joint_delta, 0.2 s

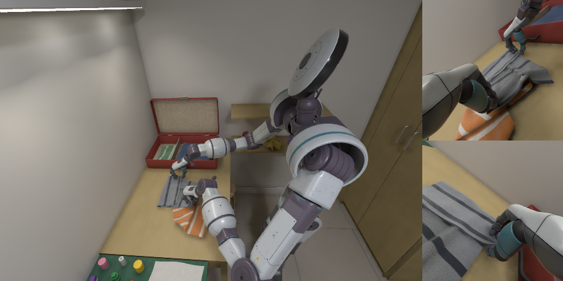R joints 24 34 -24 93 25 -56 20, 701 -296 23, 6 0 -100, 99 9 6, 27, tips 21 34 153, 30 82 154, 6 82 154. L joints 40 31 -65 112 13 -68 54, 558 -43 66, 5 -7 -100, -95 31 -7, 0, tips 18 -50 153, 30 -57 153, 5 -66 155. Torso joints 569. Base. Camera 326 744 1056, 9 -82 -56, -100 -8 -6

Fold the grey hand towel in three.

R500498500497498507500493t500503500i500496500m500495500 L501500500500500499500500t506471488i498514493m501510495 B500500500
